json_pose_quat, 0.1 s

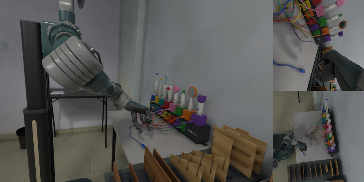R 396 -316 84, 12 -55 -83, 99 -1 15, 13, tips 15 27 125, 15 67 125, 6 43 74, -10 41 65, -22 39 59. Base. Camera 153 -820 355, 35 92 -17, 94 -34 6
{"arm": {"position": [0.396, -0.316, 0.084], "rotation": [0.253, 0.693, 0.657, -0.152], "gripper": 0.013, "thumb": [0.015, 0.027, 0.125], "index": [0.015, 0.067, 0.125], "middle": [0.006, 0.043, 0.074], "ring": [-0.010, 0.041, 0.065], "little": [-0.022, 0.039, 0.059]}, "base": [0.000, 0.000, 0.000]}

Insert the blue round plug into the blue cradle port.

{"arm": {"position": [0.393, -0.323, 0.059], "rotation": [0.252, 0.642, 0.697, -0.194], "thumb": [0.015, 0.027, 0.124], "little": [-0.021, 0.039, 0.059]}}
